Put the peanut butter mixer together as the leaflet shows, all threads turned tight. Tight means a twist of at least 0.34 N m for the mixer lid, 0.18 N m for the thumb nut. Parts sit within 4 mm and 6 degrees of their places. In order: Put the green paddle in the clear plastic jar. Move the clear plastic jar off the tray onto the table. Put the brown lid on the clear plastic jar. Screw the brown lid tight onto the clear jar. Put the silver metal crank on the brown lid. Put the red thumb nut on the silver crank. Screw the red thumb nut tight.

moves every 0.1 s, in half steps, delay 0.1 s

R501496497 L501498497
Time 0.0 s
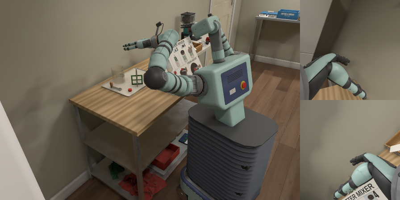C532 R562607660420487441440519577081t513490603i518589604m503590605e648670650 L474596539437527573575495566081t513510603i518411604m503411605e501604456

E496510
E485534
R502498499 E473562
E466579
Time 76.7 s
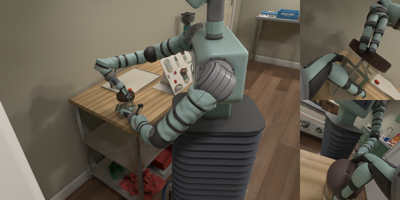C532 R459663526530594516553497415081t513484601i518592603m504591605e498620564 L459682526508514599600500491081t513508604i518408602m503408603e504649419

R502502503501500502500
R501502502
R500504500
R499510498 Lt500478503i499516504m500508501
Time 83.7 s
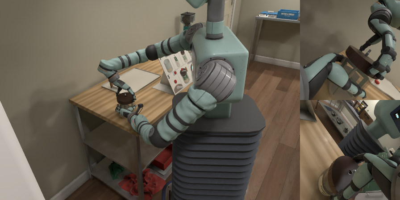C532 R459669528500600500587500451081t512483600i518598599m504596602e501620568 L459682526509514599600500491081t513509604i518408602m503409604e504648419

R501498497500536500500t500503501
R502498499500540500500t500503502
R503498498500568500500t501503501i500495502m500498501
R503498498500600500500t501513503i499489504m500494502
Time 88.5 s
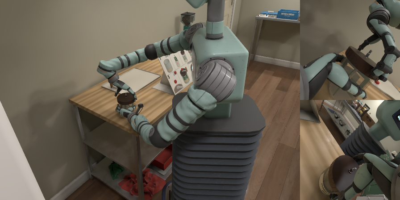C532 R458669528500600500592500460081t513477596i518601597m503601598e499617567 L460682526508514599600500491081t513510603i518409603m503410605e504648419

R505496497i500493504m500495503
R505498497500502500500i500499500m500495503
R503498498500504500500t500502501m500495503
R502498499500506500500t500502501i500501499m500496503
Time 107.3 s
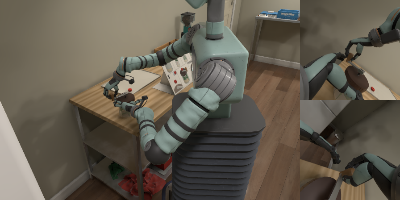C532 R442661520496597525408506462016t513526604i520554605m505555605e513630573 L464662511503514599600500497081t513530591i517392592m504391592e500645397

hold
Rt502512496
Ri499492498
R503496498t502513496m500492497
R503490498495498510500t502514495
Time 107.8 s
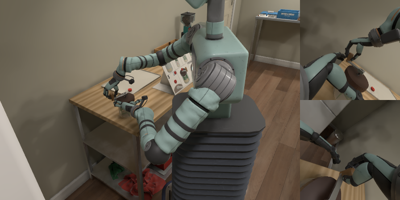C532 R442661520496597525408506462015t513526604i520554605m505555605e513630573 L464662511503514599600499497081t513530591i517392592m504391592e500645397

R503484498488496519500i498491497
R504484500488498519500t502513496i498492497
R504488500492498514500
R504492500496498509500
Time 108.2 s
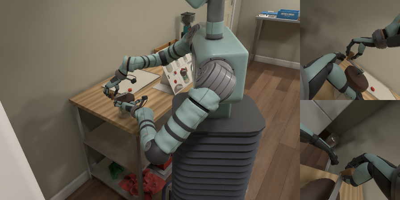C532 R442658519485597518408493461015t513526604i520554605m505554605e518631576 L465662511503514599600500497081t513530591i517392592m504391592e500645396

R505498501
hold
R505498501
R503498501
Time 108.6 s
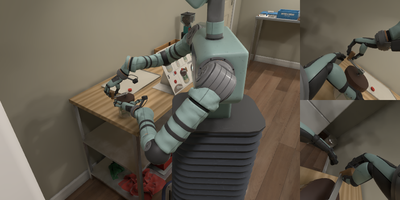C532 R442658520482597517409490460015t513526604i520554605m505554605e519632577 L464662511503514599600499497081t513530591i517392592m504391592e500645397

R499500498
hold
R499498498t502514496i499491498
hold
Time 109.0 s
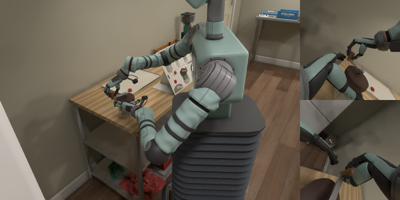C532 R442659520482597517409490460015t513526604i520554605m505554605e519632576 L464662511503514599600500497081t513530591i517392592m504391592e500645397

R503498501
R505498501
R505498501t501513496i499493498m500494498
R504502500t501512497i499494498m500495498
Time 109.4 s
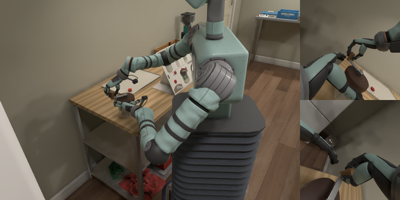C532 R442659520482597517409490460015t513525604i520553606m505554605e520632577 L464662511503514599600499497081t513530591i517392592m504391592e500645397

R502506496t500510497m500496498
R501506495t500509497i499495498
R501504497m500496499
hold
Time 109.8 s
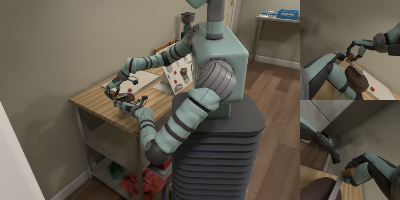C532 R442661520482597517409490460016t513525604i520553605m505554605e520633576 L464662511503514599600500497081t513530591i517392592m504391592e500645397

Rt502512497i499493498m500494498
Rt502514496i498492498m500493497
hold
Rm500492497
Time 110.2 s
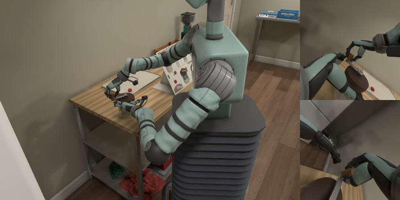C532 R442661520482597517409490460016t513526604i520553605m505554605e520633576 L464662511503514599600500497081t513530591i517392592m504391592e500645397

Rm500493497
Rt501512496
hold
R502496499500502500500t501511497i499493498m499494498
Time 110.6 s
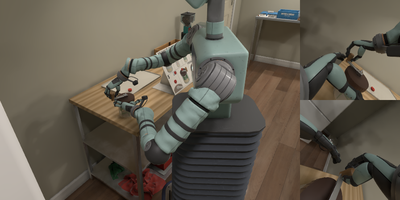C532 R442661520482597517409490460016t513526604i520553605m506554605e520633576 L464662511503514599600500497081t513530591i517392592m504391592e500645397

R499496503500510500500
R496498509500520500500
R494498517500532500500
R495496522500542500500
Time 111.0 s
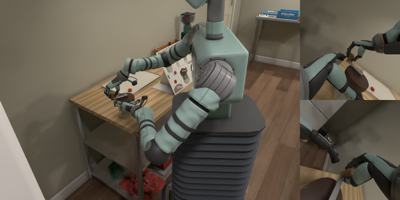C532 R442661522485597518405490470016t513525604i520553605m505554605e519635574 L464662511503514599600500497081t513530591i517392592m504391592e500645397

R495496526501550502500
R497496530501554502500
R501496532500554500500
R503498533502554499500
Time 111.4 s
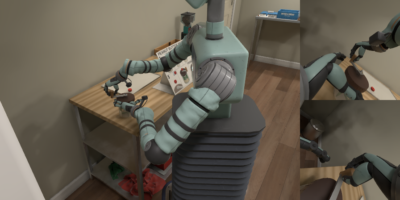C532 R440661528492597522401490508016t513525604i520553605m505554605e518640566 L464662511503514599600500497081t513530591i517392592m504391592e500645397

R507498531503554501500
R509498527501550502500
R512496523501544502500t502511497i499494498e499520456
R511496519502536499500
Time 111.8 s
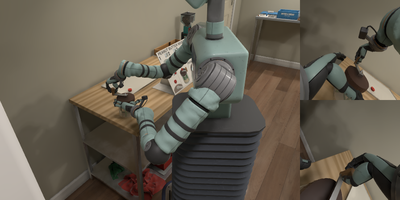C532 R442661534500597524409490541016t513525604i520553605m505554605e518645558 L464662511503514599600499497081t513530591i517392592m504391592e500645397

R510498513502526499500
R507498508502516499500
hold
R503498501501502502500
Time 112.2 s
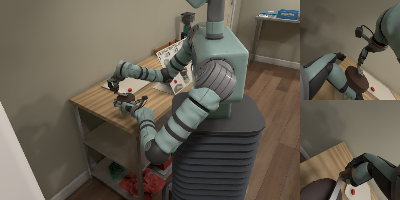C532 R444661538506597523420491559016t513525604i520553605m505554605e518648551 L464662511503514599600499497081t513530591i517392592m504391592e500645397

hold
R502496499
hold
hold
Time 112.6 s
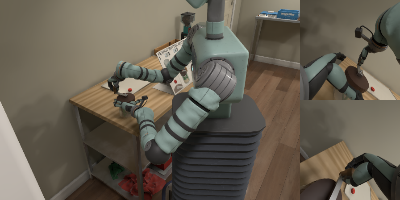C532 R444661538505597524420490559016t513525604i520553605m505554605e518648551 L464662511503514599600500497081t513530591i517392592m504391592e500645397

hold
hold
hold
R500496500
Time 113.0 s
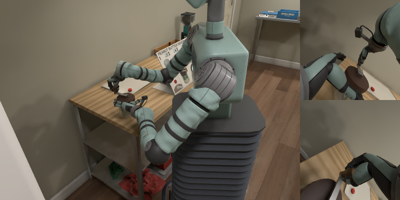C532 R444661538505597524420490559016t513525604i520553605m505554605e518648551 L464662511503514599600500497081t513530591i517392592m504391592e500645397

hold
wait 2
Rt501506499i500497499m500497499
Rt500501500i500499500m500499500
Rt500499500i500501500m500501500
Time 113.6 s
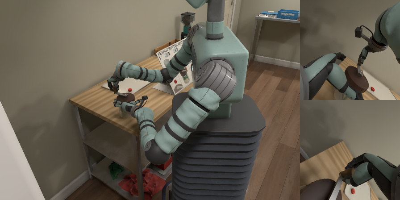C532 R443661538505597524420490559017t513524604i520554605m505554605e518648551 L464662511503514599600500497081t513530591i517392592m504391592e500645397

Rt500499500i500502500m500502500
Rt500498500i500503500m500503500
Rt500498500i500503500m500503500
Rt500491500i500509500m500508500
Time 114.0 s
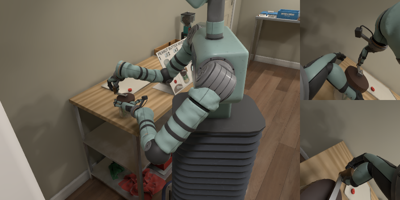C532 R443661538505597524420490559022t513522604i520557606m505557605e518648551 L464662511503514599600500497081t513530591i517392592m504391592e500645397

Ri500509500m500508500
Rt500493500
hold
hold
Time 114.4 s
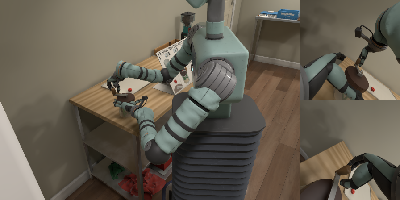C532 R443661538505597524420490559039t513514604i520566606m505565605e518648551 L464662511503514599600500497081t513530591i517392592m504391592e500645397

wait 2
R503496501
R503486501
R502470499
R510458508498504508500
R522454529496512524500
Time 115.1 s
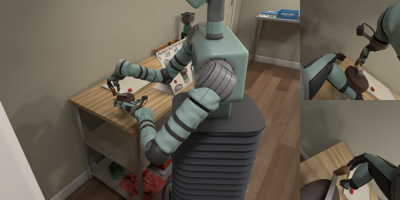C532 R443657538505597523420490559039t513513604i520566606m505565605e518649549 L464662511503514599600500497081t513530591i517392592m504391592e500645397

R538470556490522538500e554510554
R551500581484532551500e592508587
R552524595478540548500e603506578
R542538601475546532500e584506543
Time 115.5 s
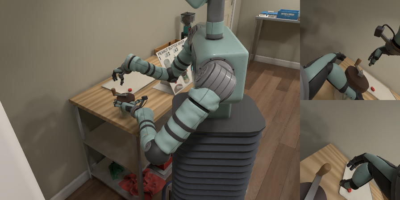C532 R450653549482597517435475572039t513513604i520566606m505565605e530650560 L464662511503514599600499497081t513530591i517392592m504391592e500645397

R528546600476552510500e545510505
R517550597476556491500e504512479
R509552597478558478500
R505554597481558472500
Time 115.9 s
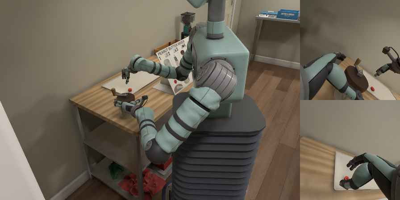C532 R457665574478597507475488596039t513513604i520566606m505565605e539653562 L464662511503514599600500497081t513530591i517392592m504391592e500645397

R504554584485552472500
R505550562490540476500
R504542537494524483500e466486502
R502530515498510492500e486490508
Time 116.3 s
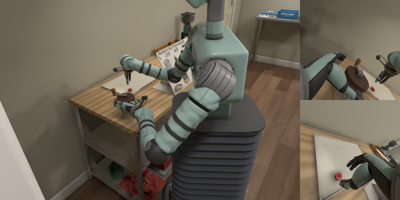C532 R458675590496600501507500600039t513513604i520566606m505565605e530651558 L464662511503514599600499497081t513530591i517392592m504391592e500645397

R503520501501502497500e499496505
R502512496
R500506496
hold
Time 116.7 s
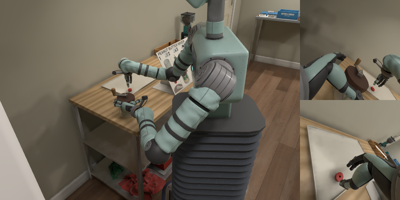C532 R458681592500600500511500599039t513513604i520566606m505565605e529650559 L464662511503514599600500497081t513530591i517392592m504391592e500645397

hold
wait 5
R503496498
hold
hold
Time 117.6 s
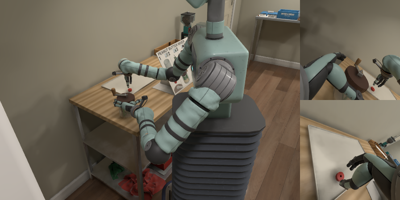C532 R458682592500600500511500599039t513513604i520566606m505565605e529650559 L464662511503514599600500497081t513530591i517392592m504391592e500645397

hold
R503510498
R505524501
R505530501
R503530501
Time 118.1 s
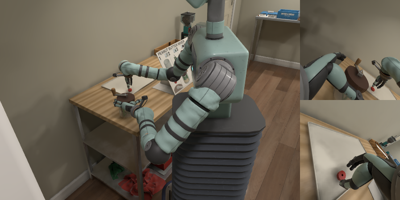C532 R458686592500600500511500599039t513513604i520566606m505565605e530650560 L464662511503514599600499497081t513530591i517392592m504391592e500645397

R502522499
R502514499
R501508497
R501504497
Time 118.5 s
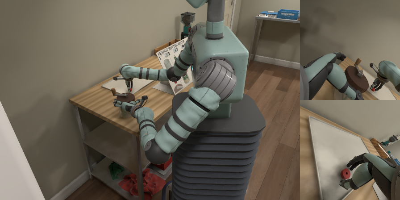C532 R458691592500600500511500599039t513513604i520566606m505565605e531650560 L464662511503514599600500497081t513530591i517392592m504391592e500645397

R502500499500502500500
hold
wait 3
Rt500506500i500494500m501494500
Rt500511500i500488500m501489500
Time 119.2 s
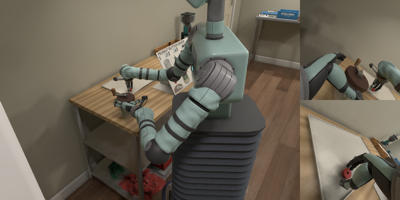C532 R459692592500600500512500599039t513514604i520565606m505565605e530650560 L464662511503514599600500497081t513530591i517392592m504391592e500645397

Rt501508499i500496499m500497499
Rt500501500i500498500m500499500
Ri500496500m500496500
Rt500507498i499494499m500494499
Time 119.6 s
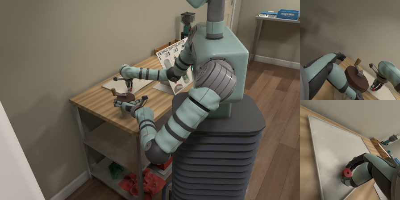C532 R458692592500600500512500599026t513521604i520559605m506559605e530650560 L464662511503514599600500497081t513530591i517392592m504391592e500645397

Rt501517495i499490497m499491497
Rt502525491i498489496m499489495
R502486496t502523492
R502470496t502523492i498489496m500489495
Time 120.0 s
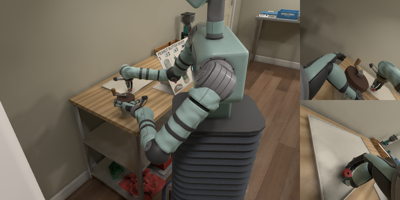C532 R459691592500600500512500599019t513523603i520554605m505555605e530650560 L464662511503514599600500497081t513530591i517392592m504391592e500645397

R499450494502492503500e501498506
R490432487501482506500t502522493i499489497m500489496e505496513
R479422477504466511500t502521493i499490497e512494523
R468416463510446517500e524488539
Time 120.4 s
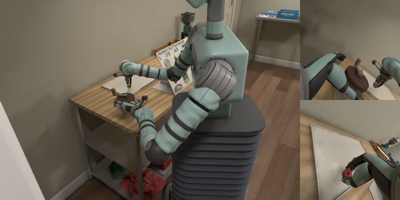C532 R457682591498600501505500600019t513523604i520554605m505555605e531650561 L464662511503514599600500497081t513530591i517392592m504391592e500645397

R463414454514432520500t502519494i499491497m499490496e529476555
R460416449517428520500t501517495i499492498m499491497e526464566
R465424446518426517500t501516495m500492497
R475430443520424514500t501515496i499493498
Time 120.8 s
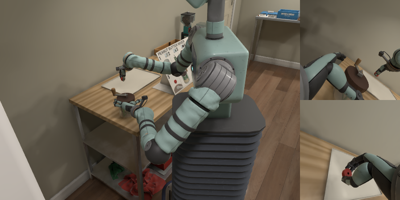C532 R448662581480598507455485588019t513523604i520554605m505556605e538643575 L464662511503514599600500497081t513530591i517392592m504391592e500645397

R490438436521424508500t501514496
R503448431520424502500i499494498m500493497
R514458426519424496500t501513496e520440556
R526468423516422492500e519434554
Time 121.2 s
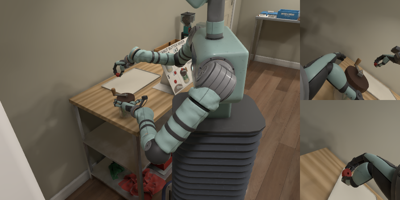C532 R446650567472596508416472546019t513523604i520554605m506556605e542632587 L464662511503514599600500497081t513530591i517392592m504391592e500645397

R535476423514422489500
R540480420513424487500t501515495i499493498m499492497
R541482424512430488500t501517495
R536486436507440489500t501519495i498491498m499490497
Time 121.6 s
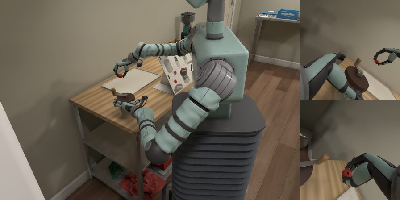C532 R452646552476597506403476497019t513523604i520554605m506556605e544622594 L464662511503514599600500497081t513530591i517392592m504391592e500645397

R528490453505454492500t501519494
R518492468503470493500t501518494
R511494479501482495500t501516495i499492497m500491496
R506498487501488497500t501514496i499493498m500492497
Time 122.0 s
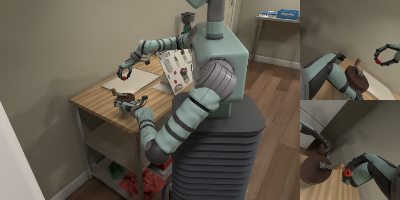C532 R459644541481598503409483461019t513523604i520554605m505556605e543614598 L464662511503514599600500497081t513530591i517392592m504391592e500645397

Rt501513496
Rt501512496i499494498m500493497
Rt501512497
Rm500494498
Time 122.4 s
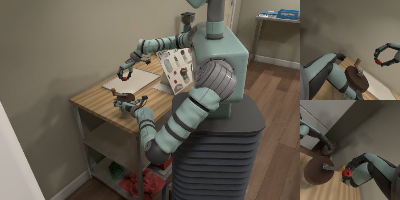C532 R459644540481598502411484458020t512522604i520554605m505555605e543614598 L464662511503514599600500497081t513530591i517392592m504391592e500645397

Rt501515496m500493497
Rt501516495i499494498
hold
Ri499493498
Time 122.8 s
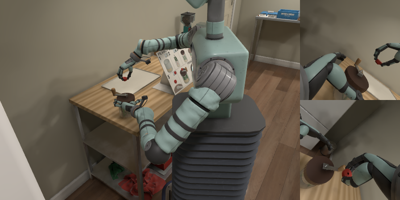C532 R459644540481598502411484458019t512522604i520554605m505555605e543614598 L464662511503514599600500497081t513530591i517392592m504391592e500645397

Rm500492497
Rt501516495i499492498m500491497 L495498503497500502500t500499500i500501500
L481502511492500502500t500495503i500504502m500502501
L473510525482504501500t500499501i500501500m500501500
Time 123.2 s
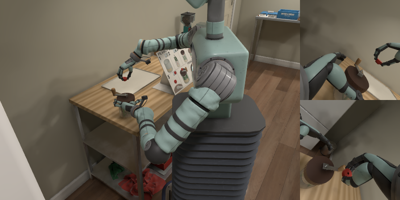C532 R459644540481598502411484458019t513523604i520554605m505556605e543614598 L463662512503516599600500497081t513529591i517393592m504391592e498644398

L473520540468508501500t500496503i500503502m500502501
L480524545466508502500t500491506i500506504m500504502
Rt501514496i499493498m500492497 L498522543478504502500t500489507i500508505m500505502
R505496497 L507514535489502502500t500503498i501497499m500500501
